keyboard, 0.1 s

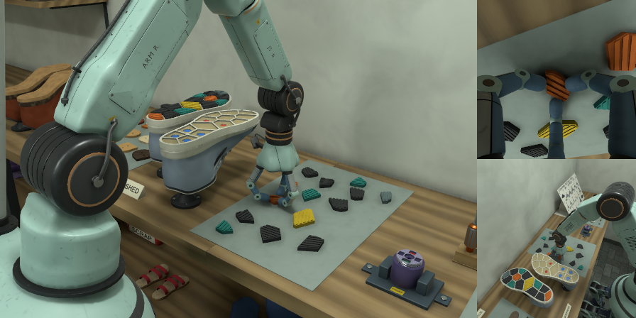R 86 537 957, -1 100 0, 100 1 5, 27, tips 0 -23 132, 18 10 132, -19 10 132. Base. Camera 542, 0 41 91, 100 0 0

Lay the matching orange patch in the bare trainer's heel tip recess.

> r3 s1 x15 thumb 0 1 0 middle 1 0 -1
